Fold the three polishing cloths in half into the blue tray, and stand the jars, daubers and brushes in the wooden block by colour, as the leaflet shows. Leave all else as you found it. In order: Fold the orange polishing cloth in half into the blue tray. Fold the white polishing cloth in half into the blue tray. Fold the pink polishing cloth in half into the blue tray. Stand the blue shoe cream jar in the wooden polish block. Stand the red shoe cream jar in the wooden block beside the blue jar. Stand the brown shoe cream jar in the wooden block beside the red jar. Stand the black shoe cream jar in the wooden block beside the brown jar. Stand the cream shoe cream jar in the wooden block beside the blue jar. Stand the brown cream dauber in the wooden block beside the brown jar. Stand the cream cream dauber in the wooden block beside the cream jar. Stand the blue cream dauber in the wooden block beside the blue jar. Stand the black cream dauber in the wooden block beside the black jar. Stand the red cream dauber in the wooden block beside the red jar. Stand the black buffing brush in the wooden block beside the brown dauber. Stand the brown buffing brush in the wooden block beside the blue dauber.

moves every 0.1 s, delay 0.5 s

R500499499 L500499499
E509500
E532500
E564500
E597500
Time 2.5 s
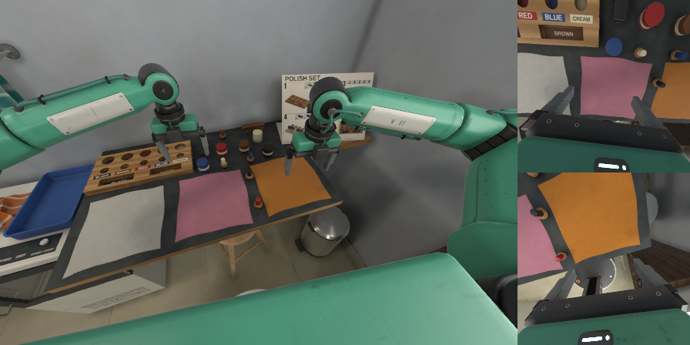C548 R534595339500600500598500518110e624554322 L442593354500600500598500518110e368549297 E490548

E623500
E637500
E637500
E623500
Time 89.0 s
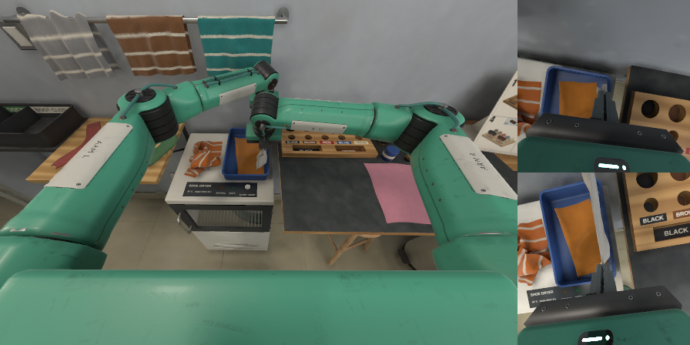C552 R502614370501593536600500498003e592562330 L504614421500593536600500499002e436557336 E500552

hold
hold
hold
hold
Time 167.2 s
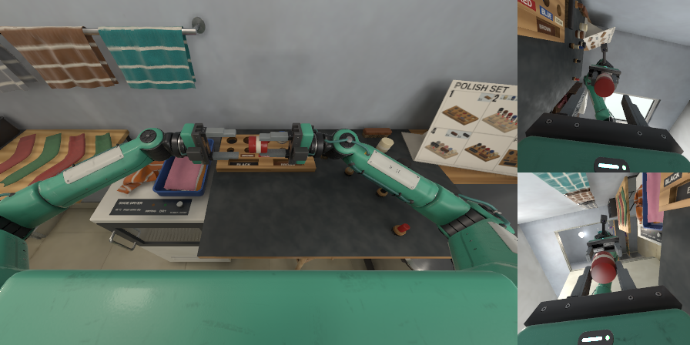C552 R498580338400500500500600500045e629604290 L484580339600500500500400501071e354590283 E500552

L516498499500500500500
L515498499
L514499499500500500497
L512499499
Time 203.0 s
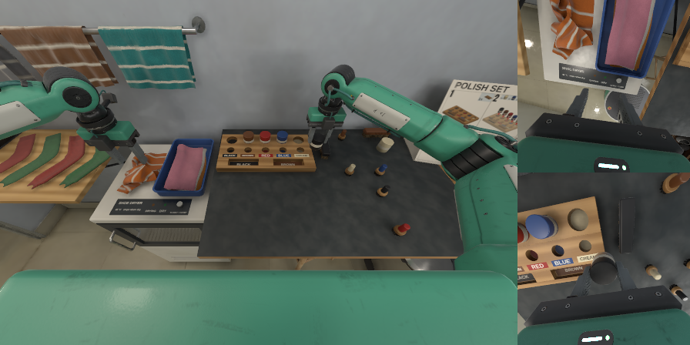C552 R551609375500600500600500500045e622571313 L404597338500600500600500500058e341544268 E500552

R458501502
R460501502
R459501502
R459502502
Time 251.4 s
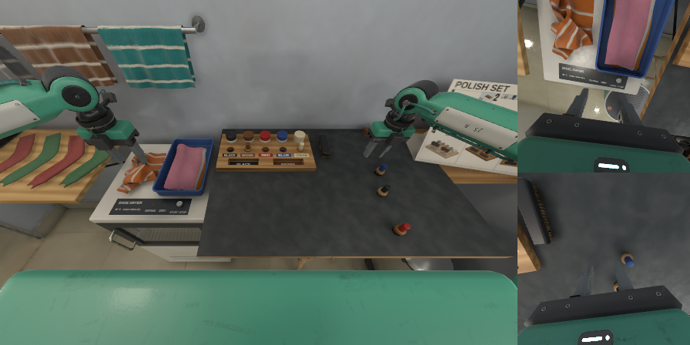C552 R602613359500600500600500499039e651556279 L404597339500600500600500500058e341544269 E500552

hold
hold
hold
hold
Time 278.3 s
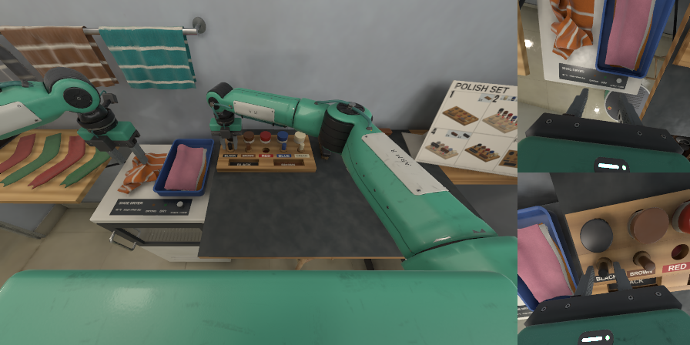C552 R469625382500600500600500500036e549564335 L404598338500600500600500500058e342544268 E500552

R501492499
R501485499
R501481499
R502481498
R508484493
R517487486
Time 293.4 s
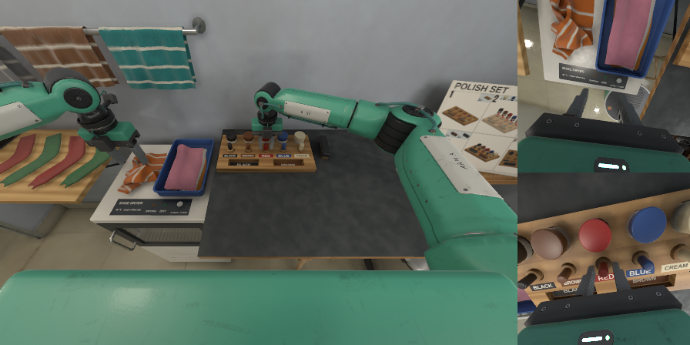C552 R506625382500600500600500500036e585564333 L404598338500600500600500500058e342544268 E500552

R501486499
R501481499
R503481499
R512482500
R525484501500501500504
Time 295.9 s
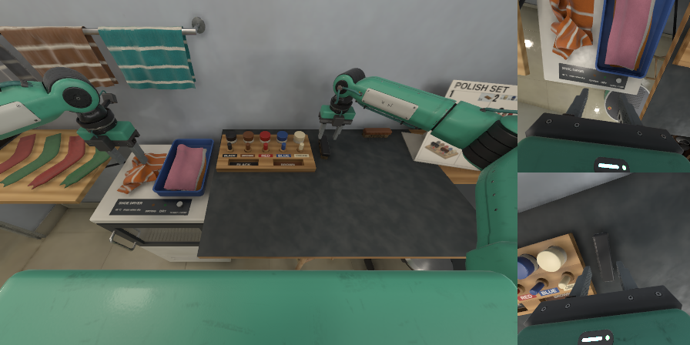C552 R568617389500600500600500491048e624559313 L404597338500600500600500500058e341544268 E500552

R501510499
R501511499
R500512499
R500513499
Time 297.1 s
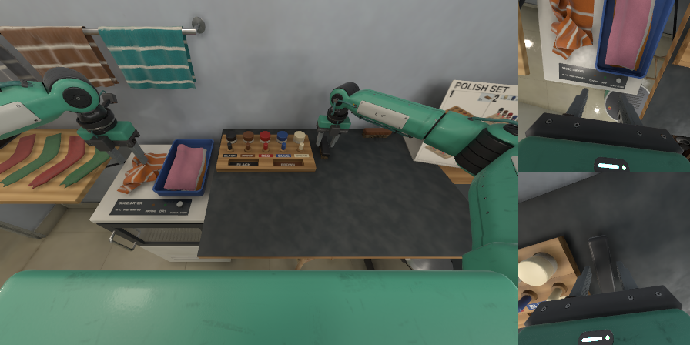C552 R569627388500600500599500490048e624563313 L404597338500600500600500500058e341544268 E500552

R500499499500500500492
hold
R500499499500500500492
hold
R501499499500500500492
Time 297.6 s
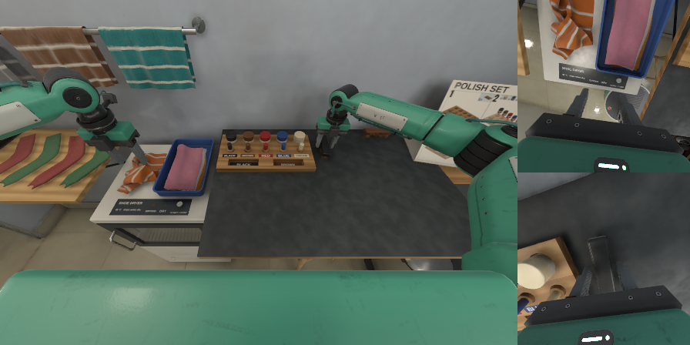C552 R569629389500600500599500490048e623564313 L404597338500600500600500500058e341544268 E500552

hold
R501499499500500500492
hold
hold
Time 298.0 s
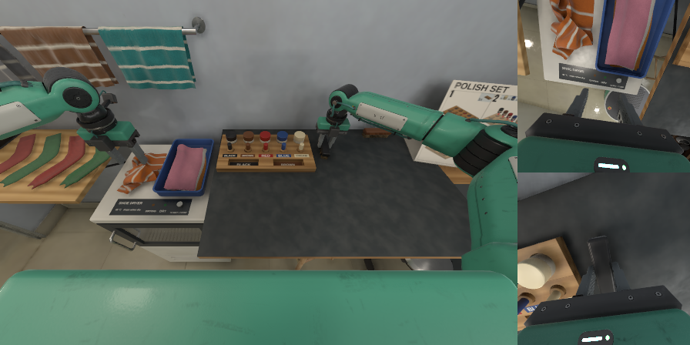C552 R569629389500600500599500490032e623564313 L404597338500600500600500500058e341544268 E500552

R500494498500501500500
R500489497
R500485497501502500500
R500485497
R500487496500503500500
R500491495499504500500
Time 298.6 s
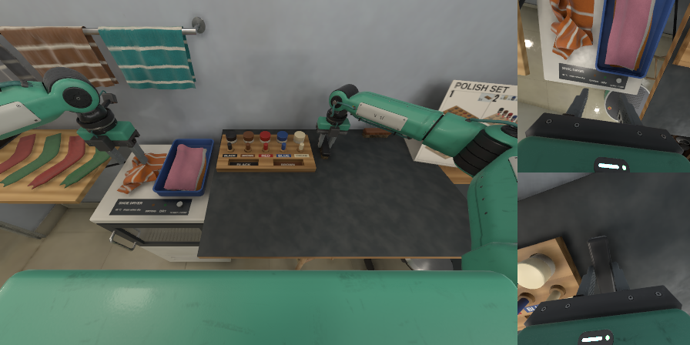C552 R569629388500600500599500490031e623564313 L404597338500600500600500500058e341544268 E500552

R499493493500506500500
R497495490500509500500
R496495486500512500500
R494496484500514501500
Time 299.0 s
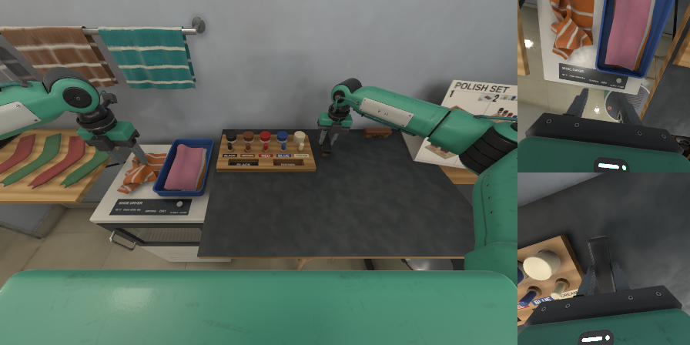C552 R569623388500600500599500487031e624562313 L404597338500600500600500500058e341544268 E500552

R493496484500516500500
R492497483500518500500
R490497483500519500500
R490498483500518500500
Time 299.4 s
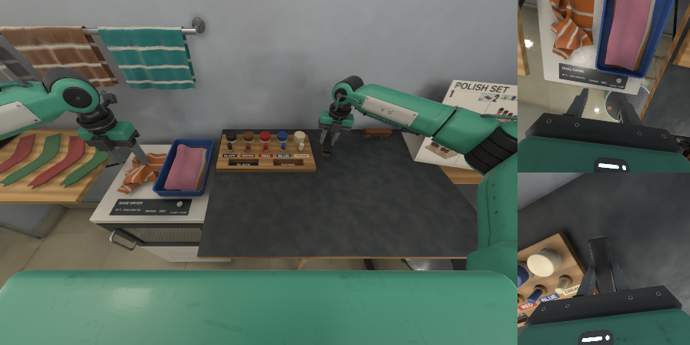C552 R568621384501600500597499476031e626561312 L404597338500600500600500500058e341544268 E500552

R490498485500517500500e499498501
R489498487500517500500e498498502
R487498489500516500500e497498503
R486499490500516500500e496500504
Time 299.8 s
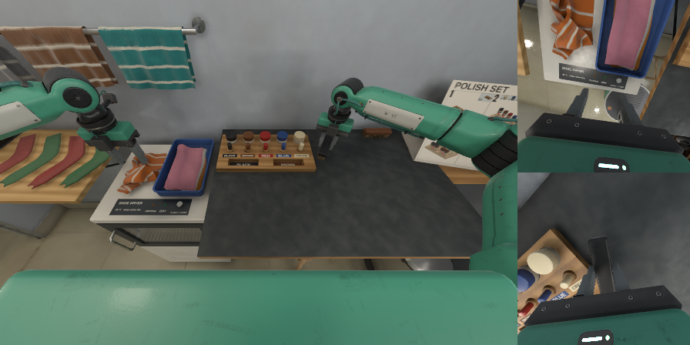C552 R564619377500600500588500452031e628561310 L404597338500600500600500500058e341544268 E500552

R484498490500516501500e493502506
R482499490500517500500
R480499490500517500500
R478499491500516500500
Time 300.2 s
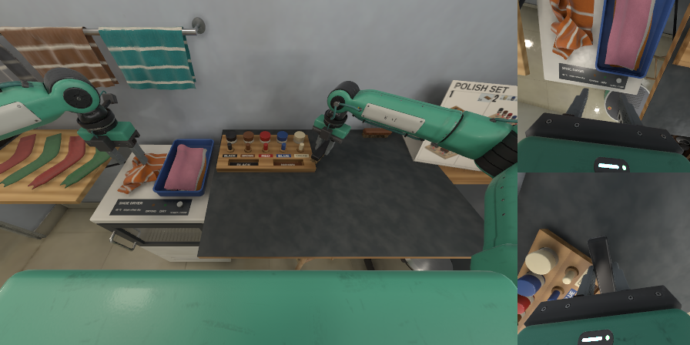C552 R559619372501600500572500431031e629560309 L404598339500600500600500500058e341544268 E500552

R476498492500516500500
R476499493500515500500
R475499494500513501500
R475499495500512501500
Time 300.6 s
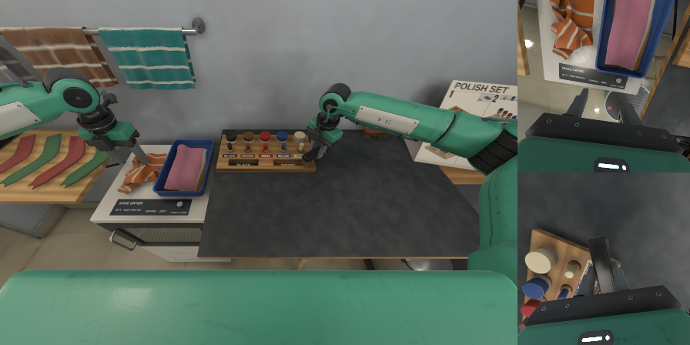C552 R552619368501600500553500415031e626561311 L404598339500600500600500500058e341544268 E500552

R475499496500510500500
R474499498500508500500
R472499499500507500500
R470499499501507500500
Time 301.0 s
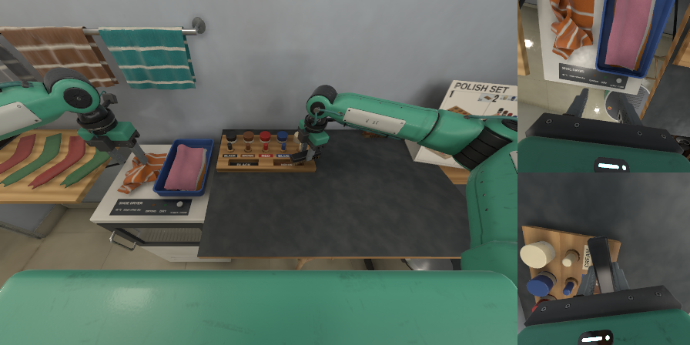C552 R541619365500600500531500405031e621562315 L404598338500600500600500500058e341544268 E500552

R468499500501507500500
R467499500500506500500
R467499499500505500500
R468499499500504500500
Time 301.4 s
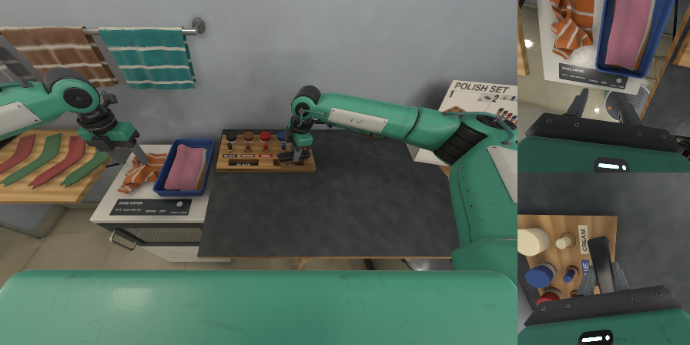C552 R530619364500600499517499402031e614562320 L404598338500600500600500500058e341544268 E500552

R470499500501504501500e471498511
R472499500501503501500
R475499500500502500500
R477499500500502500500
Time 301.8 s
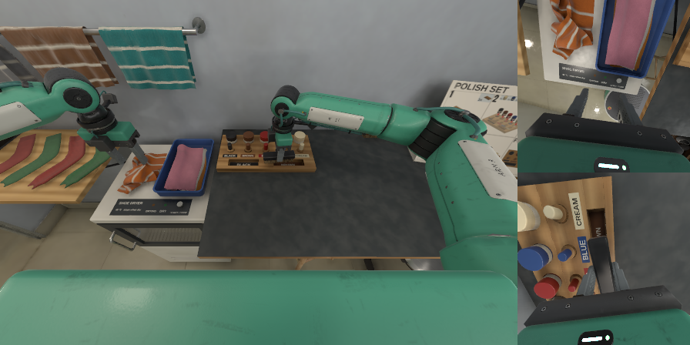C552 R515619364500600499507499400031e602563327 L404598338500600500600500500058e342544268 E500552

R478499499
R480500500
R481501500
R482501500500501501500
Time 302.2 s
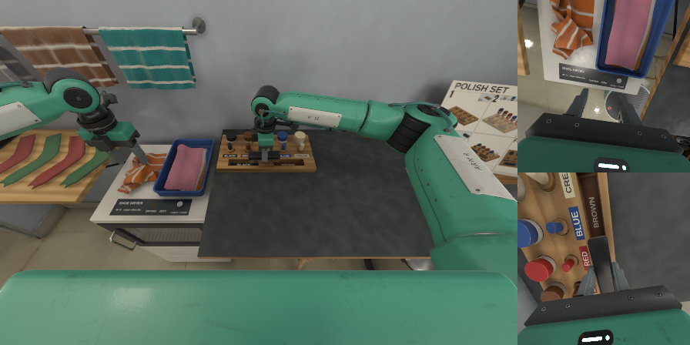C552 R502619364500600500502500400031e591563331 L404598338500600500600500500058e342544268 E500552

R484501500
R486501500
R489500500501500500500
R492500499
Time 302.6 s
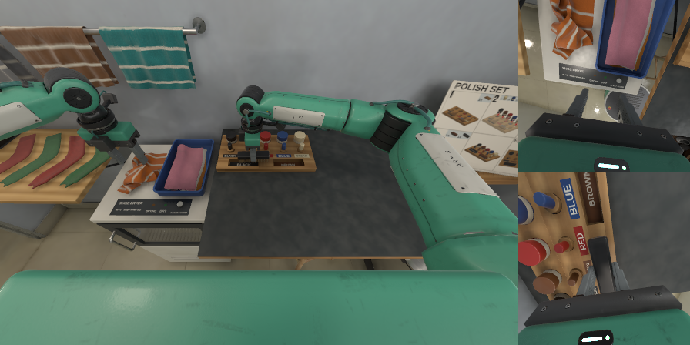C552 R492619365500600500501500400031e581563334 L404598338500600500600500500058e342544268 E500552

R496499499
hold
hold
hold
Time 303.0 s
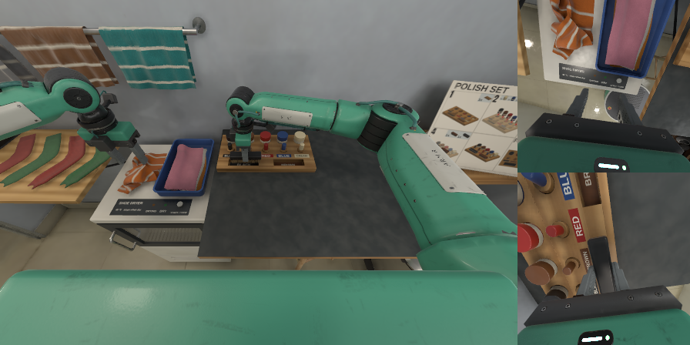C552 R485620365500600500500500400031e574564335 L404598338500600500600500500058e342544268 E500552

R501501499
R501502500
R500503500
R500503499
R500504499
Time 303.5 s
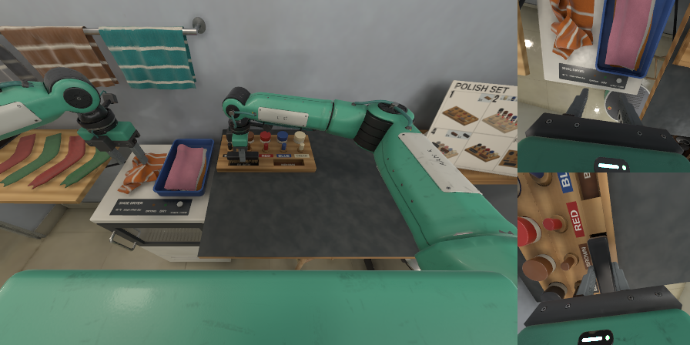C552 R483620365500600500500500400031e572564335 L404598338500600500600500500058e342544268 E500552

R501504499
R501503499
R501502499
hold
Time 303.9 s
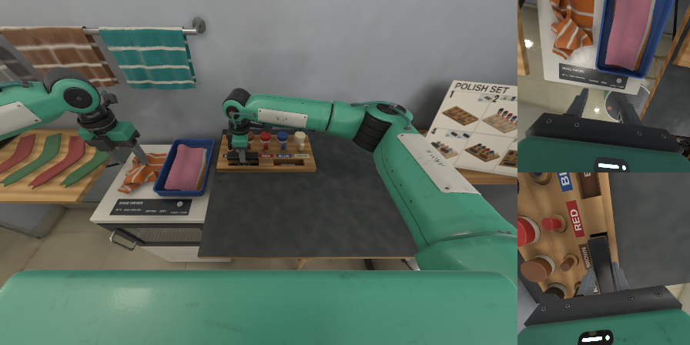C552 R483622365500600500500500400031e571564335 L404598338500600500600500500058e342544268 E500552

hold
hold
R501500499
R501501499
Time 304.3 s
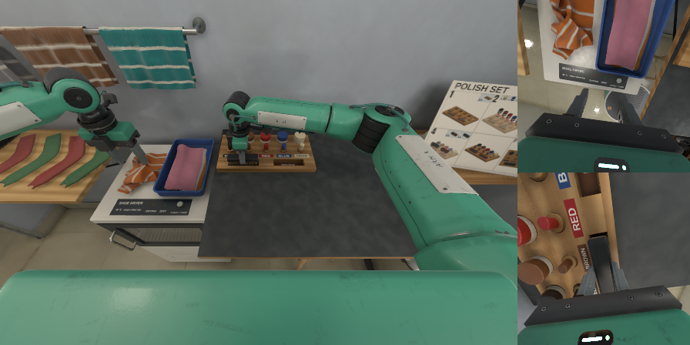C552 R483624366500600500500500400031e571566335 L404598338500600500600500500058e342544268 E500552

R501503499
R501503499
R501504499
R501503499
R501502499
R501502499
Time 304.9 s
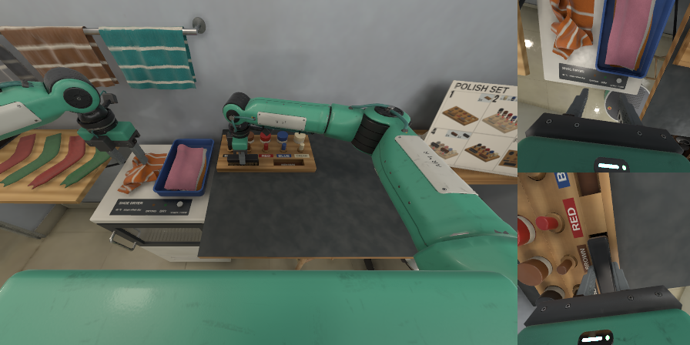C552 R483624366500600500500500400031e571566335 L404598338500600500600500500058e342544268 E500552

hold
hold
R501500499500500499515
hold
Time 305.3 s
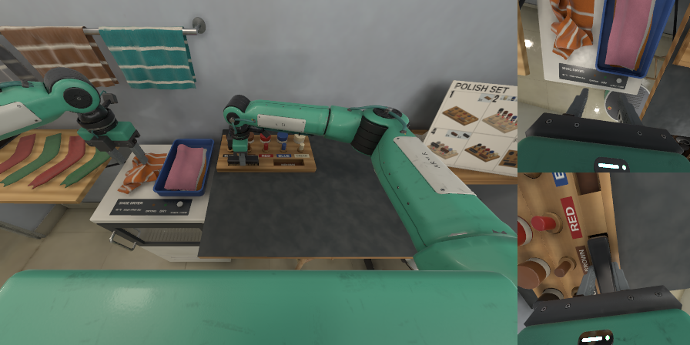C552 R483626366500600500500500400031e571567335 L404598338500600500600500500058e342544268 E500552

hold
hold
hold
hold
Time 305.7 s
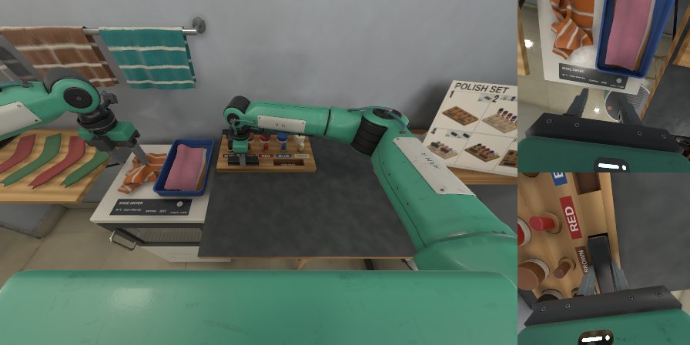C552 R483627366500600500500500400031e571567335 L404598338500600500600500500058e342544268 E500552

R501492499
R501485499
R501481499
R502481499
R510483499
